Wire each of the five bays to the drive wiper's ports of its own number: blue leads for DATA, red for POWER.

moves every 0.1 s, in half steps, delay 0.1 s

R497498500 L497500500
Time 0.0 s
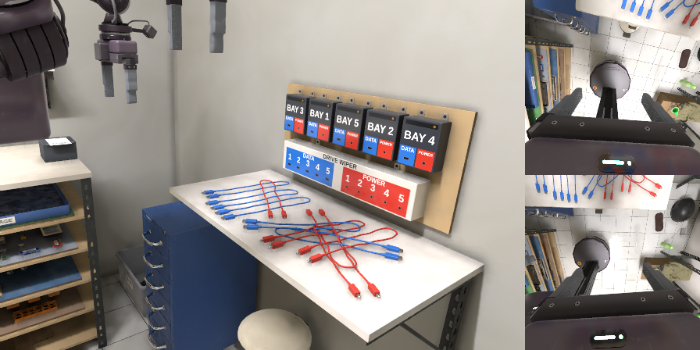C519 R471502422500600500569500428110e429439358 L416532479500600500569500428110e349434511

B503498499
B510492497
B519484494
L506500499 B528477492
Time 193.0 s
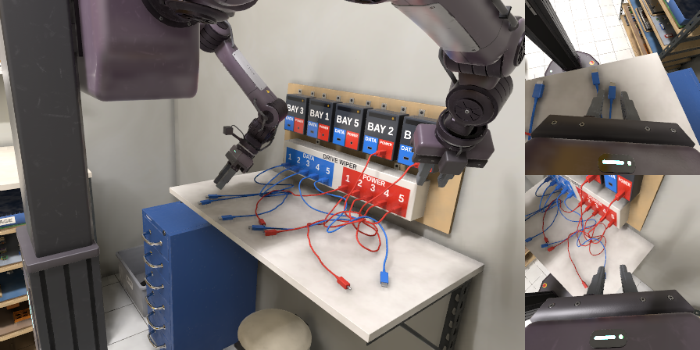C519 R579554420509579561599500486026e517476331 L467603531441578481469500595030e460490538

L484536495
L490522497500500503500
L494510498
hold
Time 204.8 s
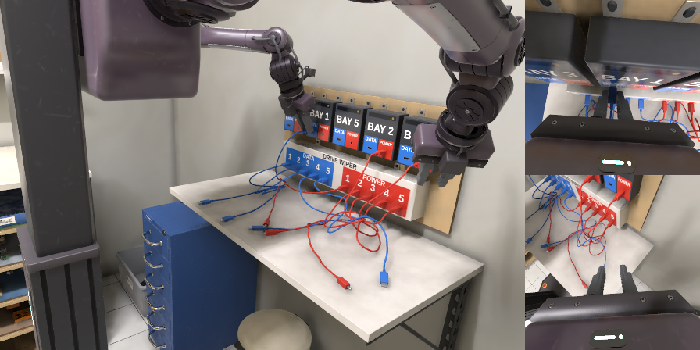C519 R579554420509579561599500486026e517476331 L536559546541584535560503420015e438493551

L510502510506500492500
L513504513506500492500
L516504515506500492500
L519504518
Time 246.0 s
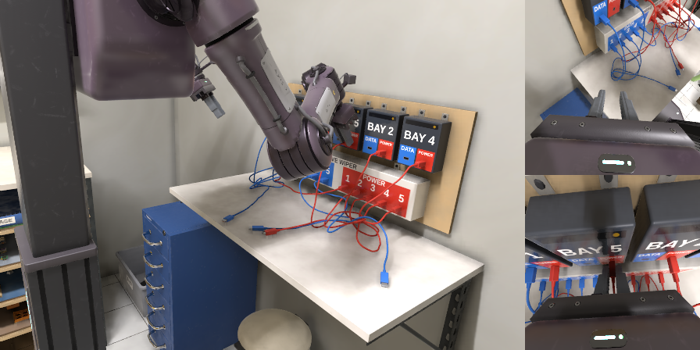C519 R561560515550578538561500421011e517539409 L467554567561579492487500401026e361475541

hold
R518502509
R521502512
hold
R520502510
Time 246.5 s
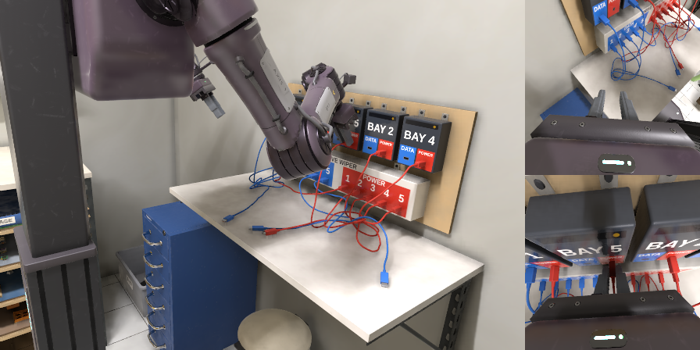C519 R561560515549578538561500421010e517539410 L467554567561578492487500401026e361475541

R512500504
R504500498
R499498494
R498498493
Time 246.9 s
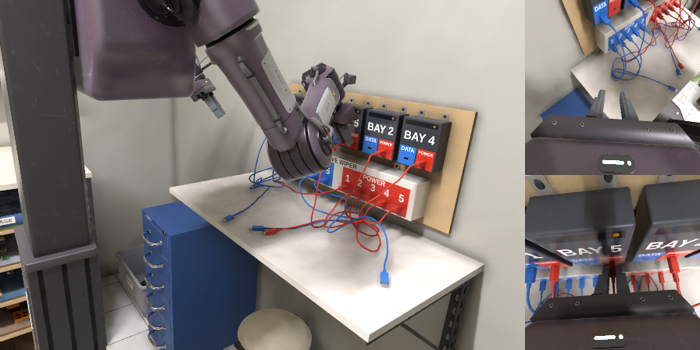C519 R561560515549578538561500421010e517539409 L467555568561579492487500401026e361475541

hold
hold
hold
R496498495500502500512
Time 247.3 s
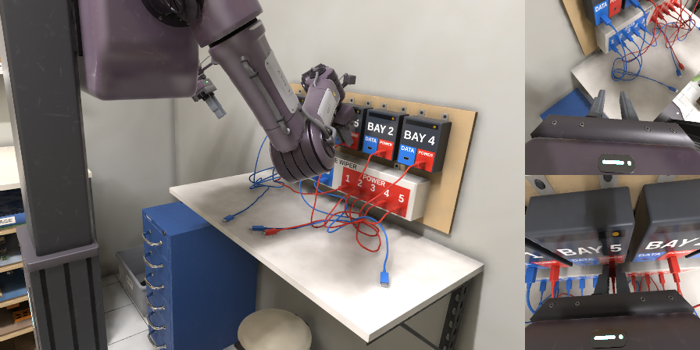C519 R561560515550578539561500421010e518539407 L467555568561579492487500401026e360475541

hold
R498498493
hold
hold
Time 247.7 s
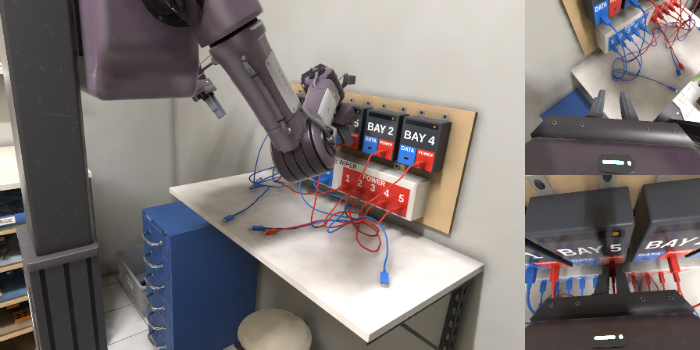C519 R561560515550577539561500420010e518539407 L467555568561579492487500401026e360474541

hold
hold
hold
hold
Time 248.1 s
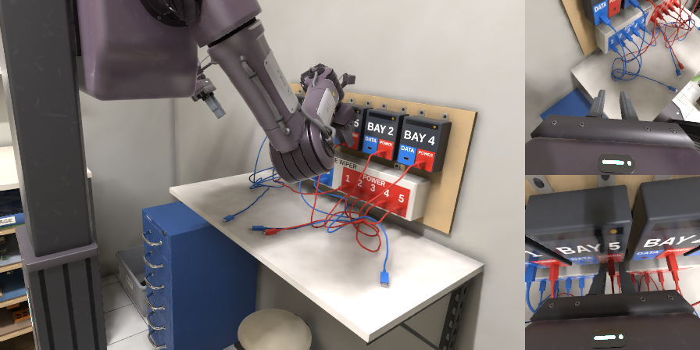C519 R560560514550578538560500420022e517539407 L467555567561579492487500401026e360474541

hold
hold
R490488490500498500503
R481478485500494500500
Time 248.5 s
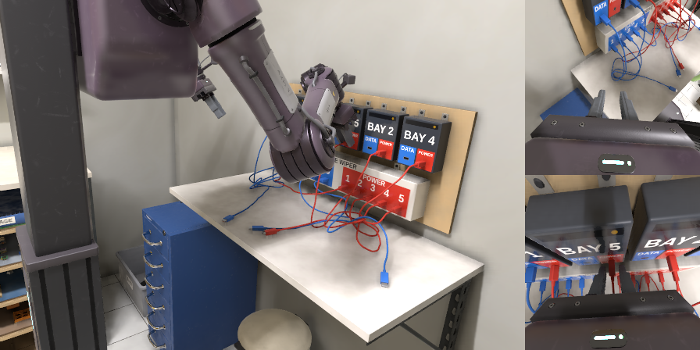C519 R560559514550578538561500420022e517539407 L467555568561579492487500401026e360474541

R470478480501486498500
R460482477502474497500
R456496478502460497500
R455508486504450498500
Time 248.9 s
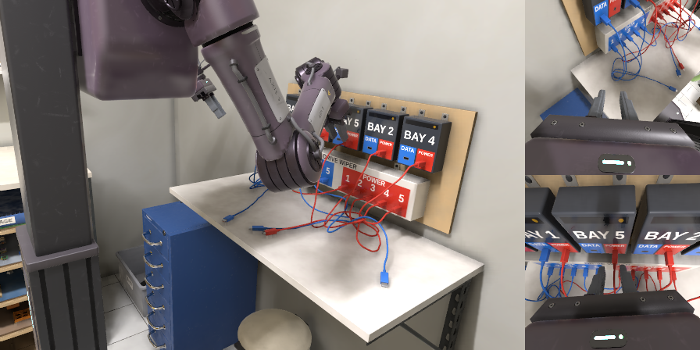C519 R553555510545576546572500431025e512543403 L467555568561579492487500401026e360474541

R457512490504444498500
R458510493503444500500e441518527
R458510493501444498500
R457510490501444498500
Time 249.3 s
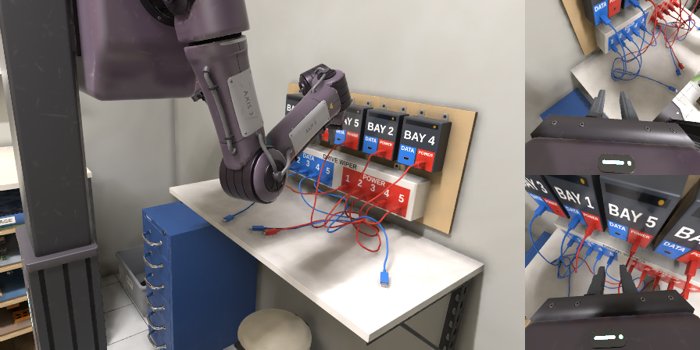C519 R543558508522575563594500466025e498549404 L467555567561579492487500401026e360475541

R457508487503444500500e531488516
R458506485502444501500e578478482
R460508479500444500500e604466457
R461508475502442501500e608456449
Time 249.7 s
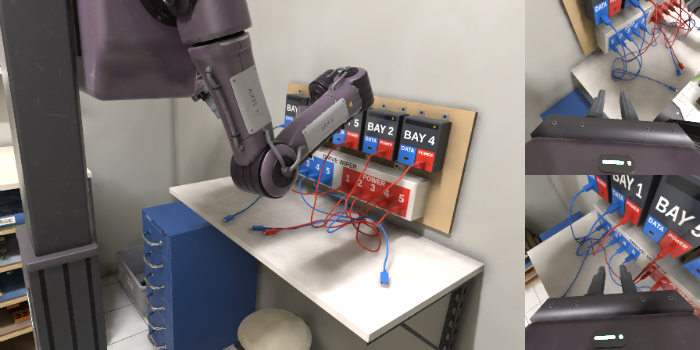C519 R535559507498573568600499503025e502547406 L467555568561579492487500401026e360475541

R461508472500442503500e600446456
R462506471500444503500e589440470
R463506469500444500500e580438481
R466506466500442500500e575436492
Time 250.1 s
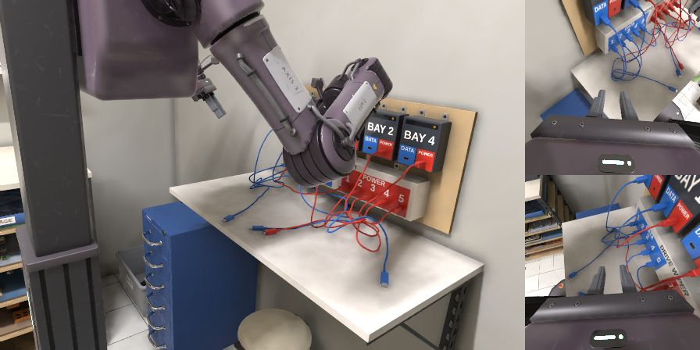C519 R525561501466573560587500550025e523537396 L467555567561579492487500401026e360474541

R471506462502442501500e567430501
R473506459500444503500e563424511
R476504459500444503500e557420521
R477504457502444501500e550420531
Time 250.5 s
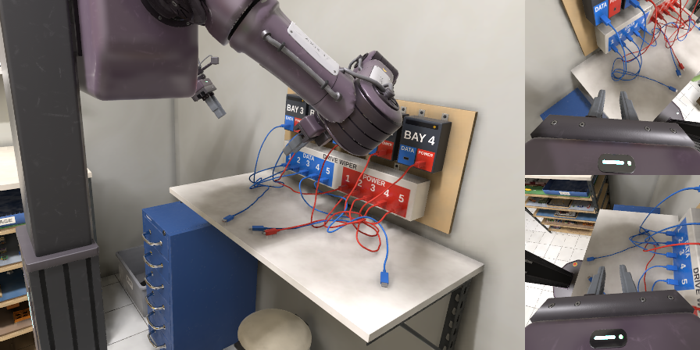C519 R518563493443572540557500582025e537522395 L467555568561579492487500401026e360474541

R480504457500444500500e541418542
R484504455499444502500e532416553
R487504455500444503500e524414564
R490506454500444503500e510416569
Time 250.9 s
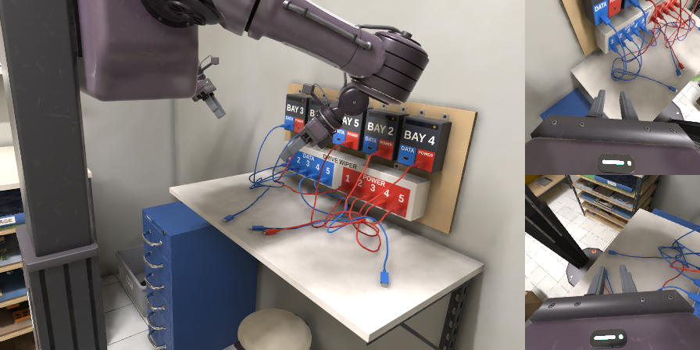C519 R514564485431571512518500598025e547504403 L467555568561579492487500401026e360475541

R494510455500446500500e502424580
R499518459500452500500e491438577
R500540467500464500500e483464568
R499564479498476499500e475490562
